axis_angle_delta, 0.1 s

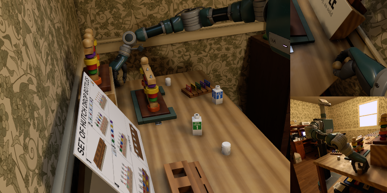R 703 -365 16, 2 -1 -100, 82 57 1, 26, tips 15 25 124, 24 66 126, 6 66 125, -10 40 61, -21 39 55. Base. Camera 712 920 572, -9 -89 -45, -98 15 -10

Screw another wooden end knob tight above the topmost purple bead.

position: 0.0 0.0 0.1; gripper: 1.1; thumb: 0.1 0.9 -0.2; index: -0.1 -0.6 -0.1; middle: 0.0 -0.3 -0.1; ring: 0.0 0.0 -0.2; little: 0.0 0.0 -0.1
